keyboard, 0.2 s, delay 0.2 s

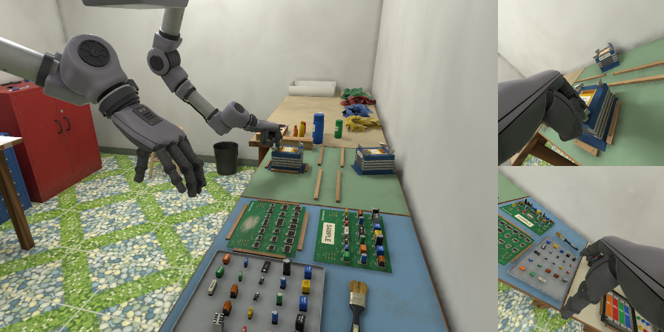R -146 248 517, 0 100 0, 96 0 -27, 96, tips 15 -12 123, 26 105 124, 5 106 125, -16 106 122, -40 102 103. L 99 442 1195, 33 94 8, -85 34 -40, 0, tips 21 -44 80, 20 -47 124, 5 -44 75, -11 -40 66, -27 -37 60. Base. Camera 1316, -1 40 92, 100 2 0

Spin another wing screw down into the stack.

L> a13 s1 index 0 -1 0
